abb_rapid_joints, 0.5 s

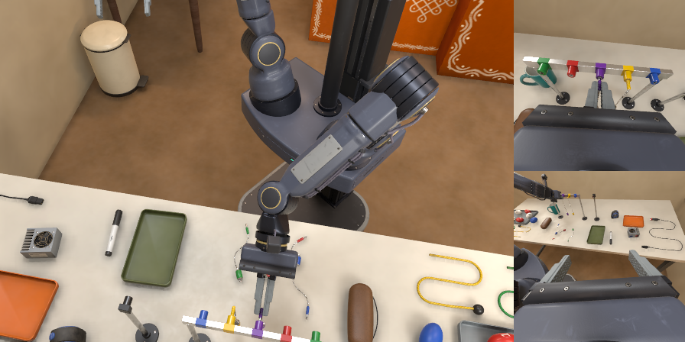R joints 24 -2 -29 84 45 97 76, 358 -412 402, 55 67 -50, 77 -64 -1, 110. L joints -2 25 -1 105 77 -42 110, 593 339 218, 67 49 -56, 59 -81 0, 6. Torso joints 493. Camera 783 520 1090, -39 -41 -83, -72 69 0
T_ROB_R: MoveAbsJ [24.0,-2.0,-29.3,84.4,44.9,97.1,75.9], vmax, fine, tool0;
T_ROB_R: g_MoveTo 110.0;
T_ROB_L: MoveAbsJ [-2.0,25.1,-1.3,105.3,76.8,-42.1,110.5], vmax, fine, tool0;
T_ROB_L: g_MoveTo 5.7;
Set_torso [492.9];

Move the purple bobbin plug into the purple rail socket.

T_ROB_L: MoveAbsJ [-1.3,26.2,-1.5,103.3,76.8,-41.2,109.6], vmax, fine, tool0;
T_ROB_L: g_MoveTo 0.0;
